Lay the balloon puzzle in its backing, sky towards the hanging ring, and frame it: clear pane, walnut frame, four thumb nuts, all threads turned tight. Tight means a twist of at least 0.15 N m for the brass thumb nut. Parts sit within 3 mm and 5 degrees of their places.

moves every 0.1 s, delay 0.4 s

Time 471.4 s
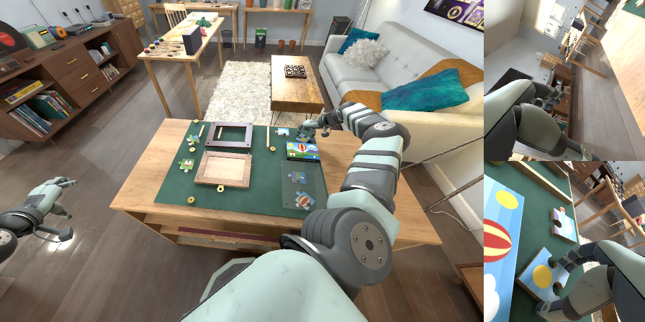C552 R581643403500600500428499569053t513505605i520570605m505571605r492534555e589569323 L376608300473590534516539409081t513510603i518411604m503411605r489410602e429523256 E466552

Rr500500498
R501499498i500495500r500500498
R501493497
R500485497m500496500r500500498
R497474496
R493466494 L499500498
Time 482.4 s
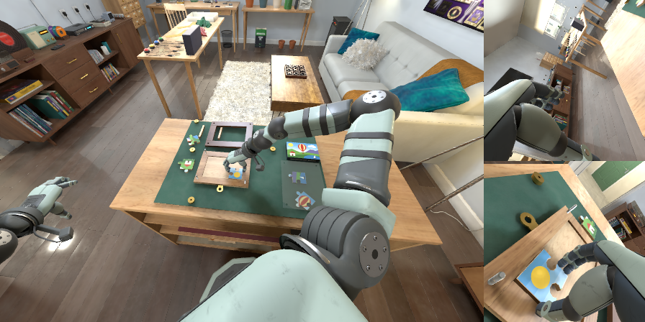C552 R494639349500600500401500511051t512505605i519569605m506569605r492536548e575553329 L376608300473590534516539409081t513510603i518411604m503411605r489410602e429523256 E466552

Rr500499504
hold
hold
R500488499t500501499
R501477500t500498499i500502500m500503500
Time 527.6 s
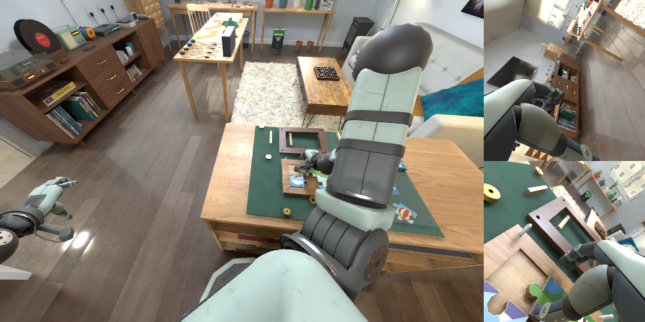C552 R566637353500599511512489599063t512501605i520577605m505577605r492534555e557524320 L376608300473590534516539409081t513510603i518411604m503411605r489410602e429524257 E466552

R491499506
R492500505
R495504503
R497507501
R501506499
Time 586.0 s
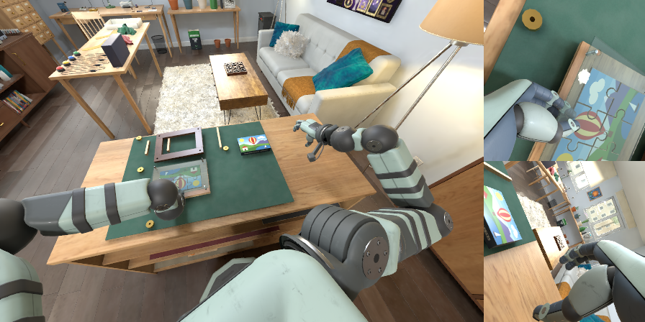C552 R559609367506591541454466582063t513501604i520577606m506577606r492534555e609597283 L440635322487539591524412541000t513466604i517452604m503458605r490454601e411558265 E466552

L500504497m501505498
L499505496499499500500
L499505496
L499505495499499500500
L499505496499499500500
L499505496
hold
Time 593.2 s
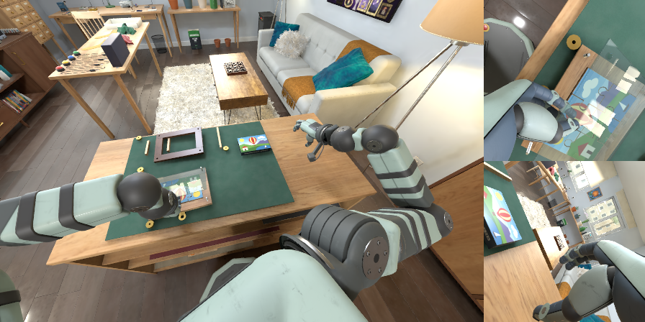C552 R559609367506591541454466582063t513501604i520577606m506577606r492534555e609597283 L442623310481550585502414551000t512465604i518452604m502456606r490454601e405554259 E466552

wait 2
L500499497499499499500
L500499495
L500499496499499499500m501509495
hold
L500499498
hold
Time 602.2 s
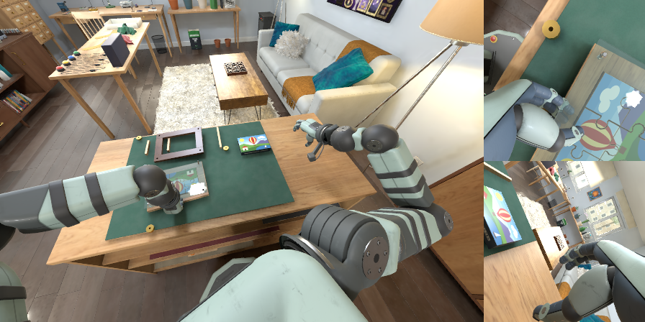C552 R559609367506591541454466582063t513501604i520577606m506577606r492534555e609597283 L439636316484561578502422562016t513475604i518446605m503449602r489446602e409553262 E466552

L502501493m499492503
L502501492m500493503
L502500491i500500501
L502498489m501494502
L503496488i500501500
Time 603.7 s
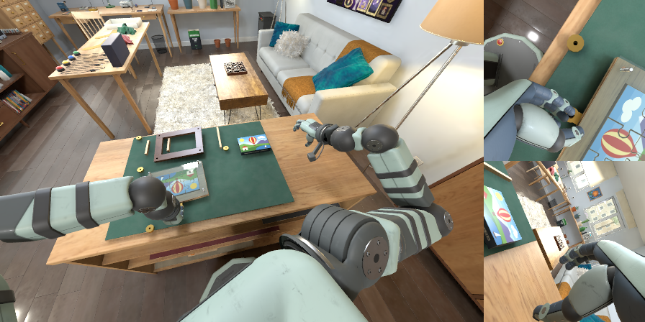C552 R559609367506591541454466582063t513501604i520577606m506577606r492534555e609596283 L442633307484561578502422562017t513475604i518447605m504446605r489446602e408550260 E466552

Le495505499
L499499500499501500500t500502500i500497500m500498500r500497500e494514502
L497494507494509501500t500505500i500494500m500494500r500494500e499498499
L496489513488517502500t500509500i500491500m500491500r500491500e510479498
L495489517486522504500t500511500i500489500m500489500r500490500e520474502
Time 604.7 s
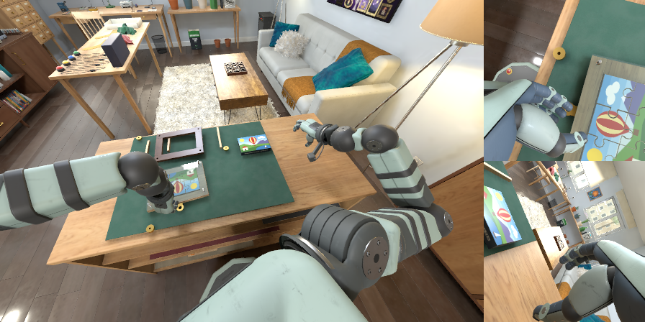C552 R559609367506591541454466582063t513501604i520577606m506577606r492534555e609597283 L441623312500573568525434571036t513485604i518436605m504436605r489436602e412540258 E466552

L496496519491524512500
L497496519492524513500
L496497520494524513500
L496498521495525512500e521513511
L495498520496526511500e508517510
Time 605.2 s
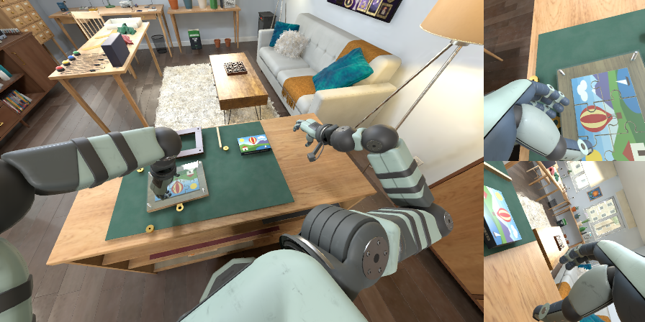C552 R559609367506591541454466582063t513501604i520577606m506577606r492534555e609597283 L439622323510588545565460564054t513494604i518427605m504428605r489427602e432535266 E466552

L495500519496527511500e502516508
L495500520497528510500e502510505
L495500521498528509500e500505502
L495500521499528508500e494504501
L495500521499529507500e491503501
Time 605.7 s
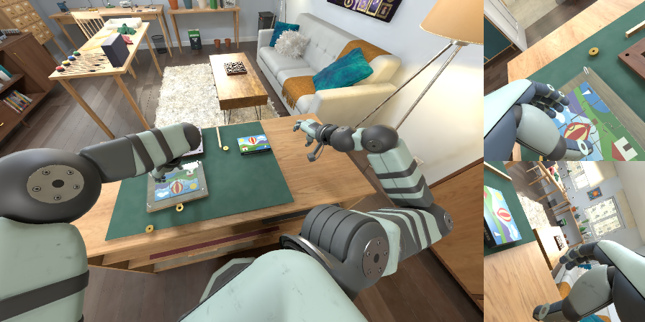C552 R559609367506591541454466582063t513501604i520577606m506577606r492534555e609596283 L436621334507595531594483528054t513494604i518427605m504427605r489427602e445539272 E466552

L495501522499529506500
L494502522498530505500
L495502521498530505500
L495502522497530505500
L495502522497530505500
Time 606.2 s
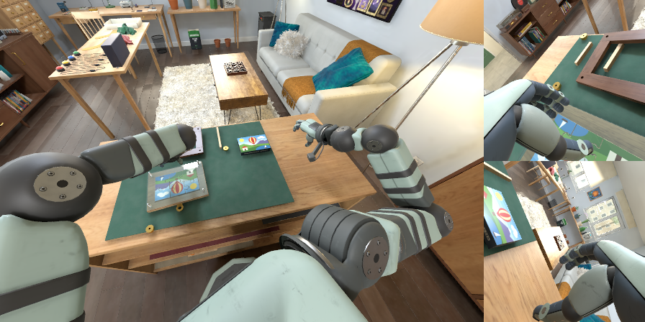C552 R559609367506591541454466582063t513501604i520577606m506577606r492534555e609596283 L434621346507597523597499475054t513494604i518427605m504427605r489427602e443542273 E466552

L495502522498530505500
L495502522498530505500
L495503521498530505500
L496507520499528505500
L496513518500525505500
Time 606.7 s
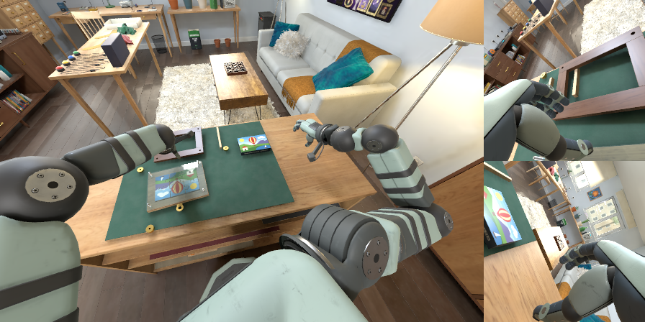C552 R559609367506591541454466582063t513501604i520577606m506577606r492534555e609597283 L432623359508599514569504428054t513494604i518427605m504427605r489427602e437543272 E466552

L498519511501517503500
L499521503
L500514498
hold
L499499498500500500500
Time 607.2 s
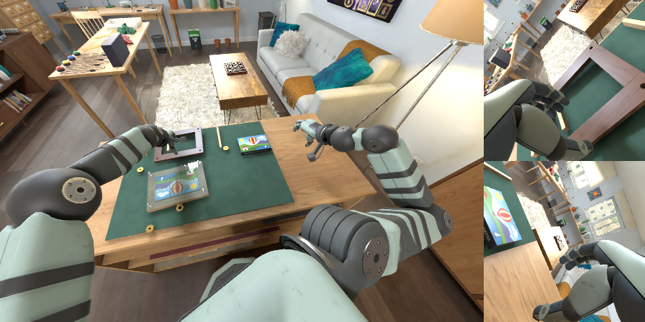C552 R559609367506591541454466582063t513501604i520577606m506577606r492534555e609597283 L429628370505600508524506403054t513494604i518427605m504427605r489427602e434553275 E466552

hold
hold
L501506500
L501513501
L501516500501501500500
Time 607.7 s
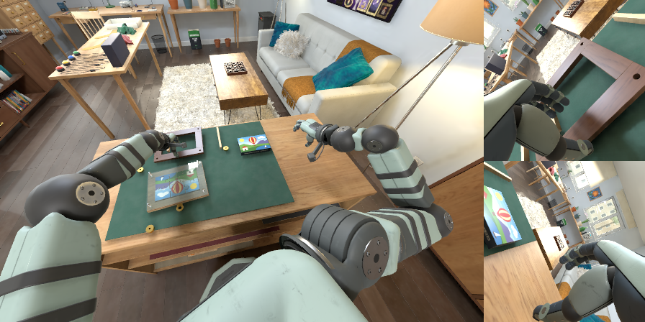C552 R559609367506591541454466582063t513501604i520577606m506577606r492534555e609597283 L429633370505600508521507403054t513494604i518427605m504427605r489427602e433558276 E466552

L501514500
L501512499
L500510498
L500506498
hold
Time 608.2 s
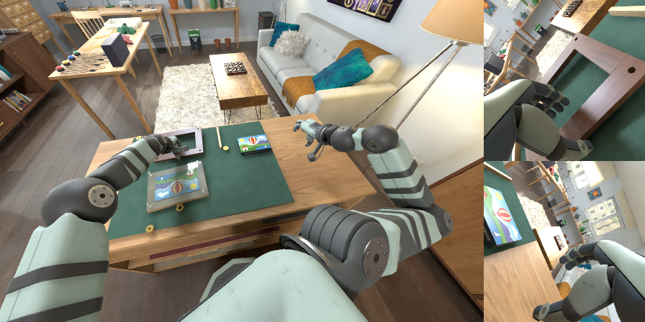C552 R559609367506591541454466582063t513501604i520577606m506577606r492534555e609597283 L430639371505600509521507402054t513494604i518427605m504427605r489427602e434563276 E466552

hold
Lt500497500i500502500m500502500r500502500
Lt500493500i500505500m500505500r500505500
Lt500490500i500508500m500509500r500508500
Lt500489500i500510500m500511500r500510500
Lt500489500i500511500m500511500r500511500
Lt500499500i500502500m500501500r500506500
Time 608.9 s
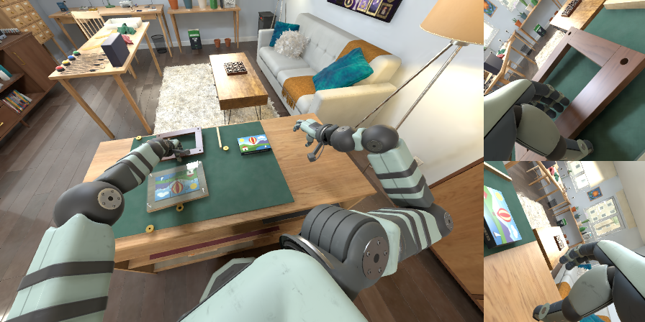C552 R559609367506591541454466582063t513501604i520577606m506577606r492534555e609597283 L430642371505599509521507402054t513494604i518428605m504428605r489427602e434567277 E466552

Lt500492498i500504499m500501499r500505500
Lt501482495i500508498m500504498r501503499
Lt502476493i499512497m500507498r501505499
Lm500506498
Lt502477493i499514496m500508498
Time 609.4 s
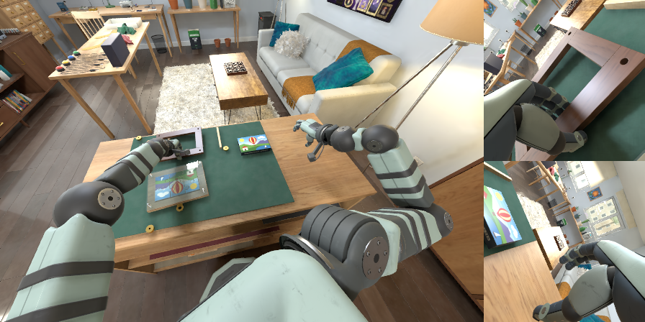C552 R559609367506591541454466582063t513501604i520577606m506577606r492534555e609597283 L430642371505599509521508402030t513482605i518440606m504440606r489440603e434567277 E466552

hold
hold
L500492498503500501500r500505499
L500484497505500502500
L500477498505500501500
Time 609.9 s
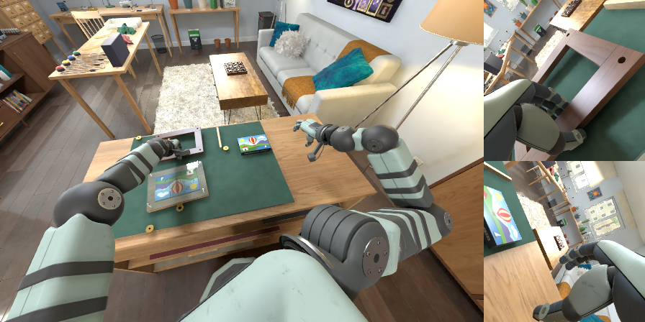C552 R559609367506591541454466582063t513501604i520577606m506577606r492534555e609597283 L430642371505599509520507402027t513480604i517441605m503440605r490441603e434567277 E466552

L500473497504500501500
L501469495
L502467490500499500500t500476492
L505472477498498500500
L508478464498498501500
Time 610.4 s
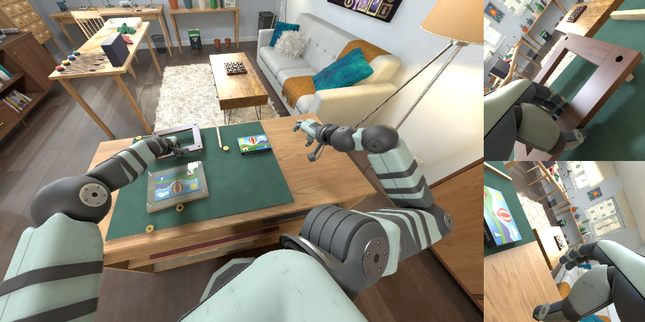C552 R559609367506591541454466582063t513501604i520577606m506577606r492534555e609597283 L430636371503599514520513403027t514480604i517441605m503441605r489442602e433560276 E466552

L510485455497498501500e493462480
L511490453497498500500
L511494453497497500500
L511497453496497501500t499477492i501514497
L511499454496498501500
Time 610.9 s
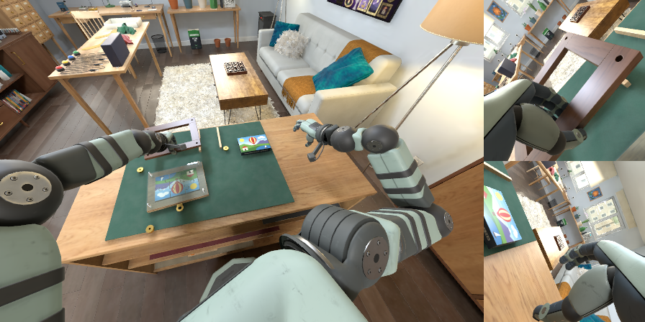C552 R559609367506591541454466582063t513501604i520577606m506577606r492534555e609597283 L433622359501599513523512403027t514480604i517441605m503441605r489442602e431542269 E466552

L511501455497498500500
L509503456497497500500
L508504460497497501500
L507507468497498501500
L506511477
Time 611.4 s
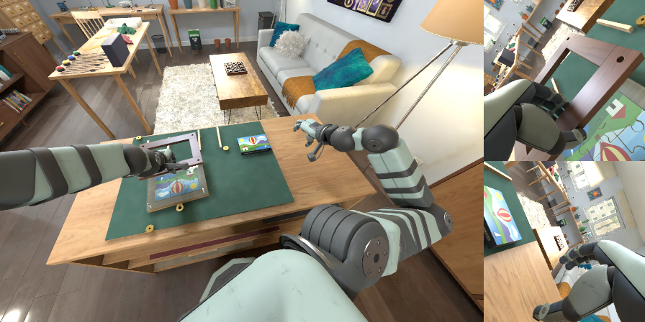C552 R559609367506591541454466582063t513501604i520577606m506577606r492534555e609597283 L439620334500600506527506404027t514480604i518441605m503441605r489441603e430526259 E466552

L503514488
L500514495
L499508498
L500502499500500500500
Lt498477492
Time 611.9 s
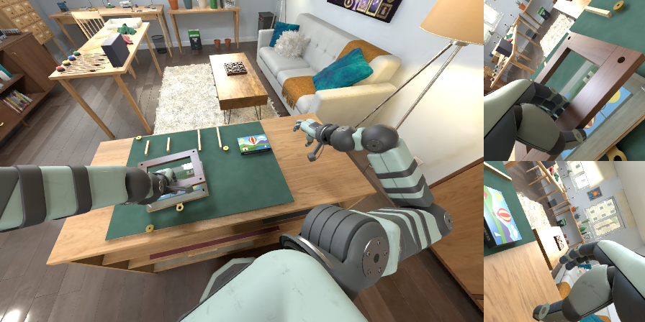C552 R559609367506591541454466582063t513501604i520577606m506577606r492534555e609596283 L442625318499600502531502405027t513480604i518441605m503441605r489441603e431520255 E466552

hold
L500500499
L499504497500503499500
L499508494500505498500
hold
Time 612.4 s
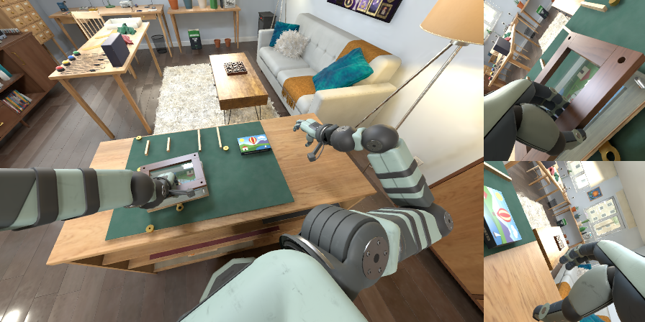C552 R559609367506591541454466582063t513501604i520577606m506577606r492534555e609596283 L442628317499600501531501405027t513480604i518441605m503441605r489441603e431523257 E466552

L499501497
hold
L500499499t501477493i499513496
hold
hold
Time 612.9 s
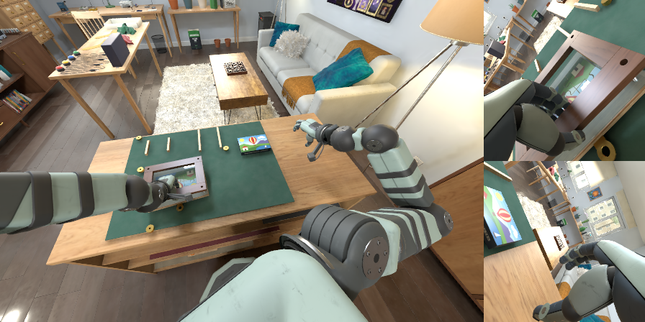C552 R559609367506591541454466582063t513501604i520577606m506577606r492534555e610596283 L442630316501600500527500404027t512480604i518441605m503441605r489441603e429524257 E466552

hold
hold
L500499499500499500500
L500500500500497500500
hold
Lt502476492
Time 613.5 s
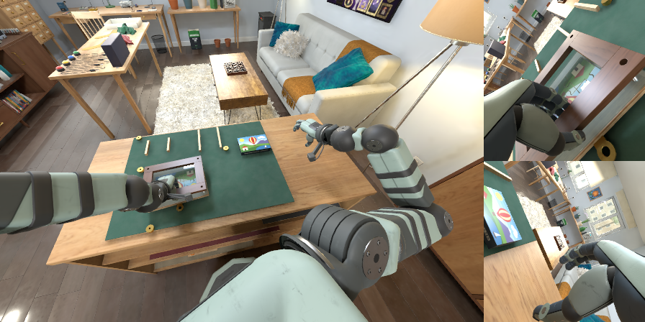C552 R559609367506591541454466582063t513501604i520577606m506577606r492534555e609596283 L442631316501600500527500404027t512480604i517441605m503441605r489441603e428524257 E466552

hold
hold
L500501498500499500500
L500503497
L500504498500499501500
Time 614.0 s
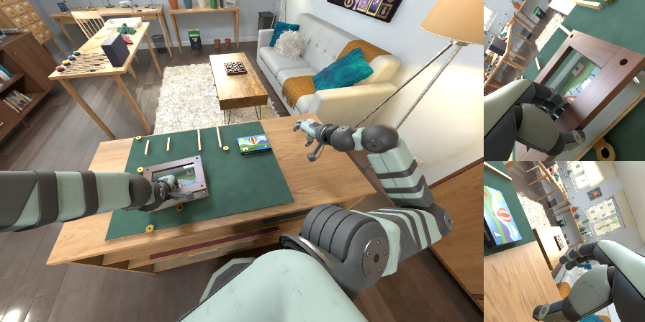C552 R559609367506591541454466582063t513501604i520577606m506577606r492534555e609596283 L442631316501600500529500404027t512480604i517441605m503441605r489441603e429524257 E466552

L500505498
L500506499
L500505499
L500503498
hold
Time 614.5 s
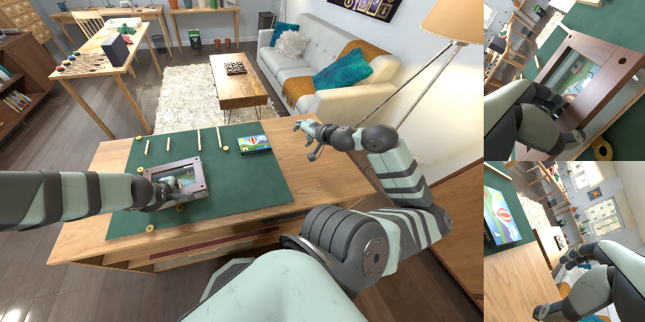C552 R559609367506591541454466582063t513501604i520577606m506577606r492534555e609597283 L442632316501600499530499405027t512480604i517441605m503441605r489441603e430525259 E466552

hold
hold
L500499499
L500498499
L499498500500501499500
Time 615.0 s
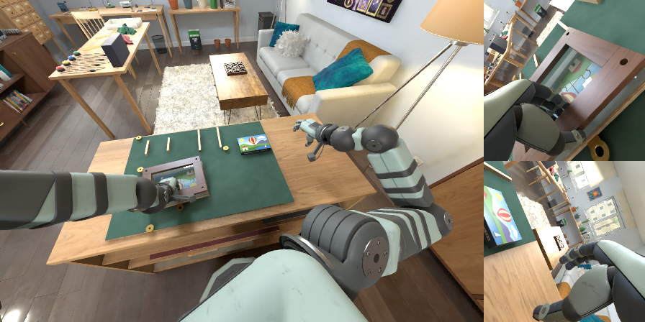C552 R559609367506591541454466582063t513501604i520577606m506577606r492534555e609597283 L442634316500600500531500405027t512480604i517441605m503441605r489441602e430527260 E466552

L499498500500502499500
hold
hold
hold
hold
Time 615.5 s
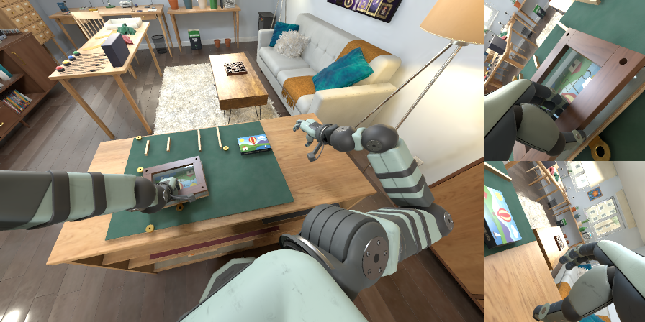C552 R559609367506591541454466582063t513501604i520577606m506577606r492534555e609596283 L442634316501600500529500404027t513480604i517441605m503441605r489442602e430526260 E466552

L500501499
L500504499
L500506499
L500505499
L500505499
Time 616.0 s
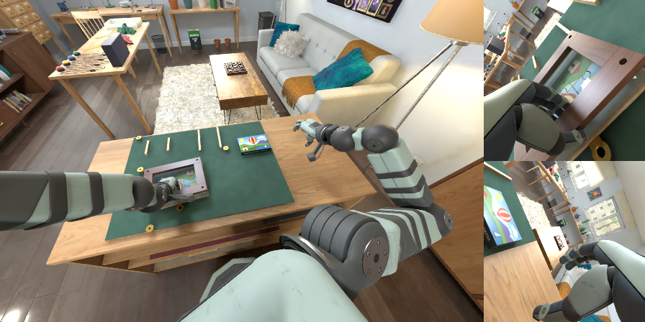C552 R559609367506591541454466582063t513501604i520577606m506577606r492534555e609596283 L442634316501600500529499404027t513480604i517441605m503441605r489441603e429526259 E466552

L500505499
hold
hold
hold
L500501498t501481495i500509498m501505499r500504499
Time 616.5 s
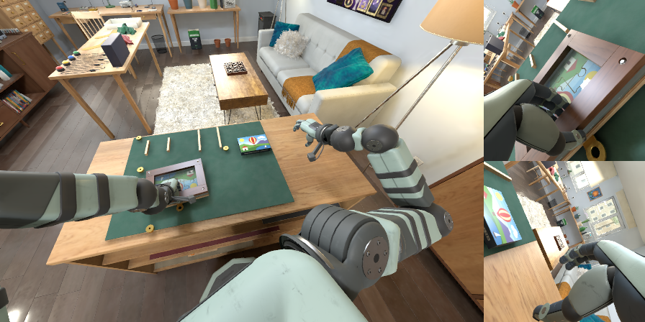C552 R559609367506591541454466582063t513501604i520577606m506577606r492534555e609596283 L442637316501600500529499404027t513480604i517441605m503441605r489441603e429529261 E466552

Lt500494499i500503500m500502500r500501500
Lt500501500i500499500m500499500r500499500
hold
Li500499500m500499500r500499500
Lt500500499i500498500m500498500r500498500
Lt500502499i500496500m500496500r500496500
Lt500507500i500491500m500491500r500492500
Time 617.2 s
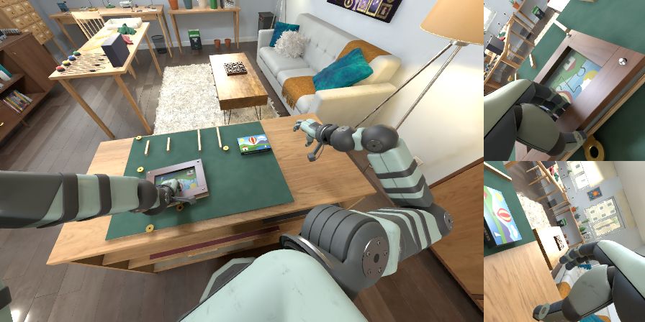C552 R559609367506591541454466582063t513501604i520577606m506577606r492534555e609597283 L442638316501600500529500404029t513483604i517441605m503440605r489440603e429529262 E466552

Lt500509500i500487500m500488500r500492499
Lt500506501i500487500m500488500
Lt500502500i500490500m500491500
Li500494500
Li500498500m500497501
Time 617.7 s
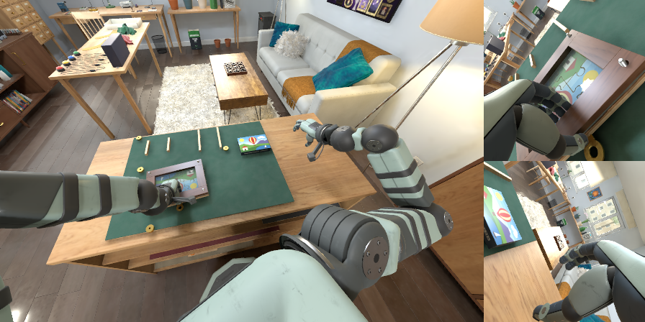C552 R559609367506591541454466582063t513501604i520577606m506577606r492534555e609597283 L442638316501600500529500404039t512487604i517436605m503435605r489435603e429529262 E466552

Lm500499501
Li500503500m500500501
Li500506500
Li500506500m500501501
R496500499t500503500m500499500 L499499499m500502501
R478503503500502503500t500506500i500496500m500495500 L500489499
R459507506499504506500t500509500i500492500m500492500 L499478498m500502501
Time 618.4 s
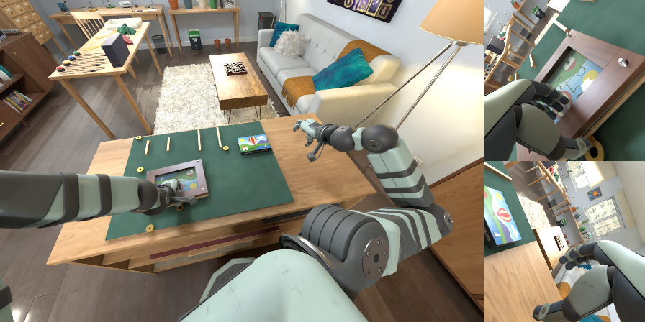C552 R559609367506591541454466582063t513501604i520577606m506577606r492534555e609596283 L442638316501600500529500404052t512490604i517426605m503427605r489431602e429529262 E466552

R451509507500504508500t500506500i500490500m500489500 L496471497m500503500
R449509508500504508500t500505500i500496500m500495500 L490470495
R449509507499505507500t500504500i500496500m500496500 L477473489502500502500m500502499
R450509507498505506500t500504500i500499500m500498499 L464479482504500504500e478487472
R450509508496505505500t499500500m500498500 L457485479505499505500e473492471
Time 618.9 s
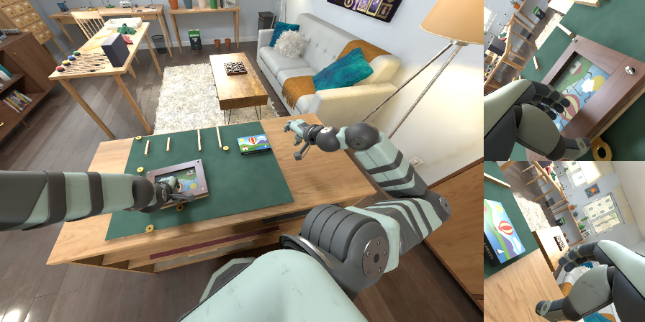C552 R547611369502592540459464584051t513508604i520571606m506572606r492534555e609593289 L442632316501600500529500404048t512490604i517431605m503429606r489431602e429526259 E466552

R449509508493505503500t499500500i500499500 L454489478505499506500
R449509509491505502500t500504500i500497500m500497500r500500499 L452491477506499506500
R448508509489505501500t500501500i500499500m499500500r500501500 L452491477506499506500
R448508508487506500500r500501500 L452490476506499506500
R448508508485506499500m500501500r500500501 L452490476506499507500
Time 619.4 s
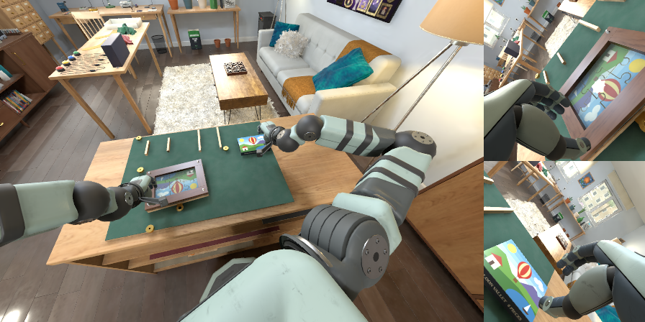C552 R520617374495593536471464589041t513512604i520567606m506566605r492534555e597569314 L426620309495600506529507405047t512490604i517431605m503431605r489431602e421517245 E466552

R451510508486505499500 L452490476506499507500
R457512507487505499500 L452490477506499506500
R469516505490504499500 L452490478505499506500
R481520503494502500500 L453491478505499507500
R492522501 L454490477506499507500
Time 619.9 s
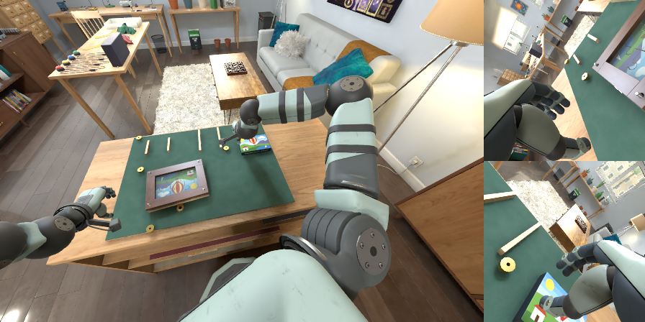C552 R493622379498599513481487597040t512513604i520566606m505565605r492534556e560548334 L399615298483597517529521407047t512490604i517431605m503431605r489431602e406518224 E466552

R499522500 L456490478506499507500e489521459
R501514500 L472494486e493515476
L490498495
hold
hold
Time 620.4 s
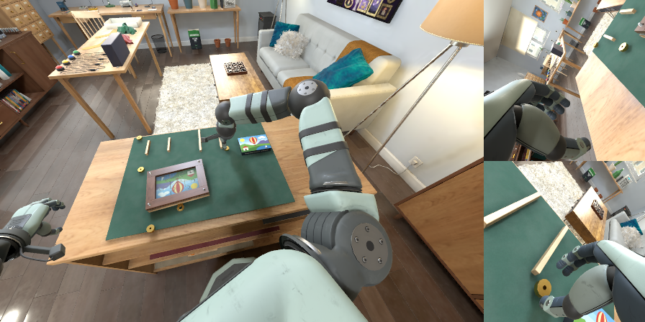C552 R481633381500600500485500599040t512513604i520566606m505565605r492534556e540551337 L373609286471592527528535411047t512490604i517431605m503431605r489431602e396527198 E466552

R502499499
hold
hold
hold
L502499500
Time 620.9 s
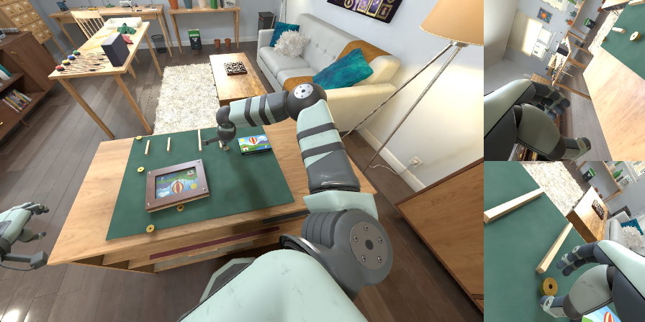C552 R481636381500600501485499599040t512513604i520566606m505565605r492534556e539553337 L367609284469591528528537411047t512490604i517431605m503431605r489431602e394531191 E466552

hold
hold
L501499499
R502502501
R503506504
R504510506
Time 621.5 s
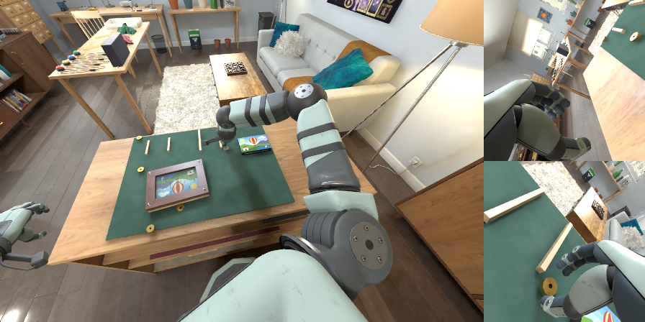C552 R481636381500600501485499599040t512513604i520566606m505565605r492534556e539553337 L368608284469591528528537411047t512490604i517431605m503431605r489431602e394530191 E466552

R504512504
R503512502
R501510500
R500508499
R500504499
hold
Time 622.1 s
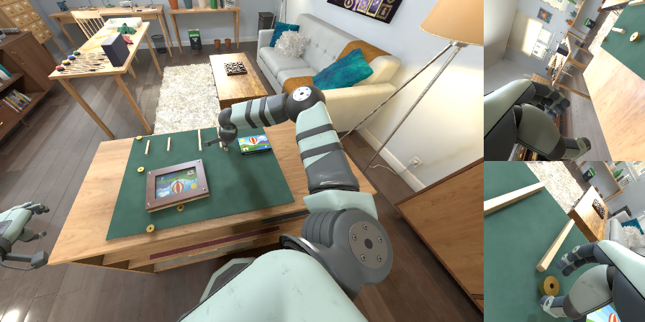C552 R482640383500600501485499599040t512513604i520566606m505565605r492534556e539555338 L368608284469591528528537411047t512490604i517431605m503431605r489431602e394530191 E466552

hold
R501499499t501502500i500498500m500499500
R501497499t501505500i500495500m500495500
R501496500i500494500
Rt500505500i500494500m500495500
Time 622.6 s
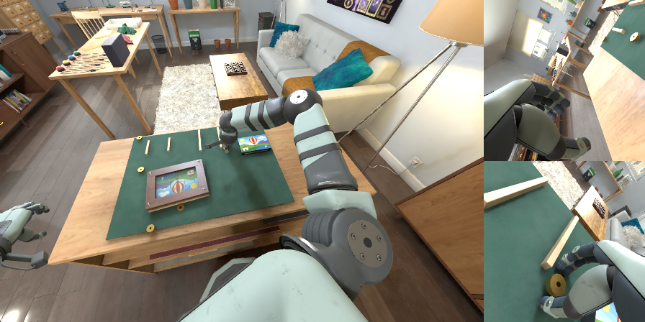C552 R482643384500600501486499599040t512513604i520566606m505565605r492534556e538557338 L368608284469591528528537411047t512490604i517431605m503431605r489431602e394530192 E466552

Rt500504500i500494500m500495500
Rt500504500i500494500m500495500
Rt500504500i500494500m500495500
Rt500504500i500494500m500495500
Rt500499500i500498500m500495500
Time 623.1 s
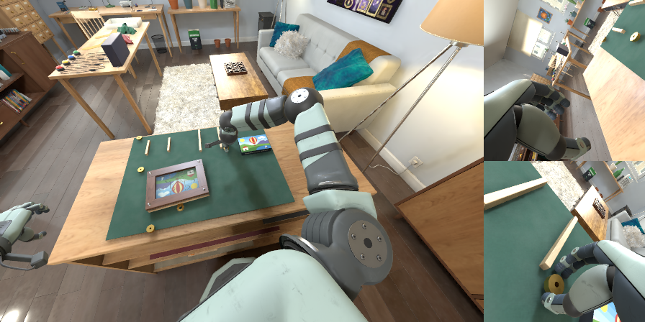C552 R482642384500600501485499599029t513517604i520559606m505560605r492534556e539556338 L368608284469591528528537411047t512490604i517431605m503431605r489431602e394530191 E466552

Rt500499500m500495500
R501500499t500505499i500496499m500499499r500500499
Rt501513497i499494498m500498498r500500498
Rt501514497i499494498r500500497
Ri499494498m500497498
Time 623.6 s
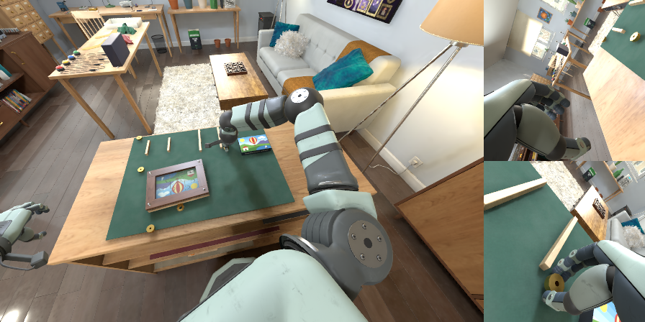C552 R482642384500600501485499599022t513519605i520553606m505553606r492534556e539556338 L368608284469591528528537411047t512490604i517431605m503431605r489431602e394530191 E466552

R501498499i499493498m500496499r500500498e500504501
R501490499r500500498
R501481498m500495499r500500498
R500472496r500500498
R499466493t501512497i499492498r500500498
R497464487501499501500m499495498r500500498
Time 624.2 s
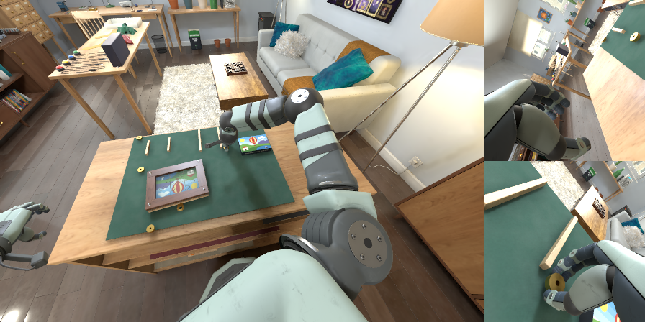C552 R482641384500600501485499599019t513521604i520553606m505553605r492534553e539557338 L368608284469591528528537411047t512490604i517431605m503431605r489431602e395530191 E466552

R495466478504497502500t502513497r500500498
R492474465507495504500r500501498
R489482455509494506500e503490496
R487489449509492506500i498492497e495493497
R486494448507491505500e482486494
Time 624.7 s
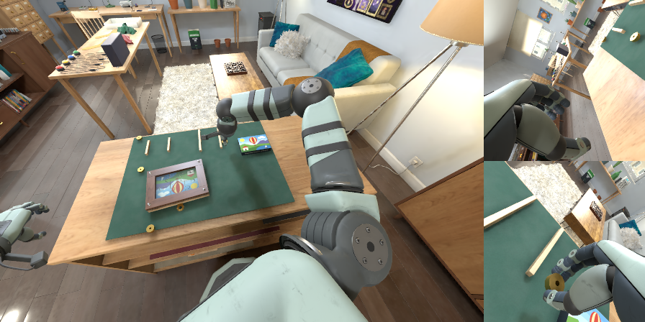C552 R481627381499600501485498599019t512521604i521552606m506553605r492534550e542549336 L368608284469591528528537411047t512490604i517431605m503431605r489431602e395530191 E466552

R485498447503491502500t501514496m500494497r500501499e470478489
R485501447499492499500e463474483
R485504448494492495500t502515496i498491497e463479482
R486506450491492492500m500495498
R487510456491493492500
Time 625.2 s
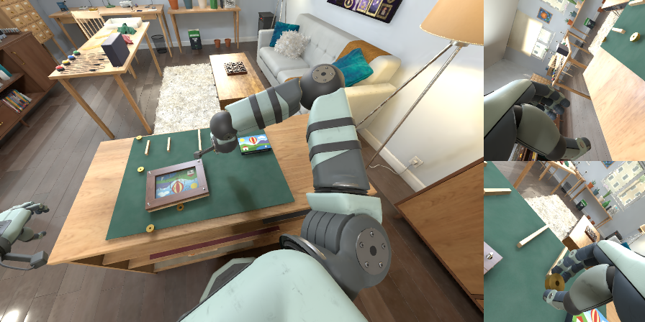C552 R474618358488598515473482595018t513521604i521552606m505553605r492535548e540541333 L368608284469591528528537411047t512490604i517431605m503431605r489431602e394530191 E466552

R490515465493494493500
R494519480496496496500
R498520492
R501514498499500500500
hold
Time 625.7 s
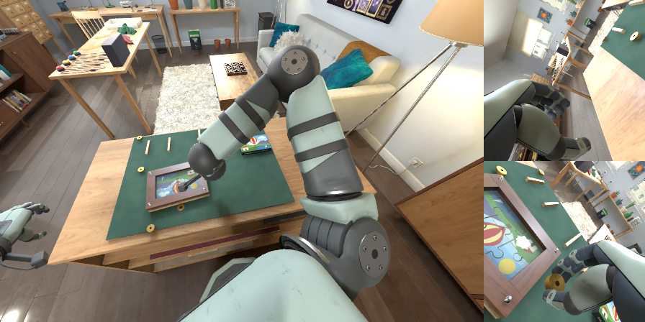C552 R466621331496600505458494591018t513521604i520552606m505552605r492536547e522532325 L368609284469591528528537411047t512490604i517431605m503431605r489431602e395530192 E466552

hold
hold
hold
hold
R501504501
